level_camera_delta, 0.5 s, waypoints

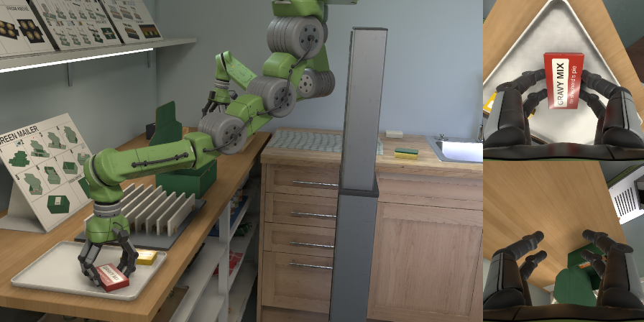R -97 418 2059, -16 99 -6, 70 7 -72, 59, tips 18 -38 146, 18 37 147, -18 38 147, -18 -37 146. L -292 576 1082, -2 100 -1, -81 -2 -59, 48, tips 18 32 146, 18 -32 146, -18 -32 146, -18 32 146. Base. Camera 1477, 1 27 96, 100 -2 0

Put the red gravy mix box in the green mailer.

R500500500500500500501i500500500m500500500r500500500 L504406526500482499485t500483495i500525493m500525493r500475493 B500500500
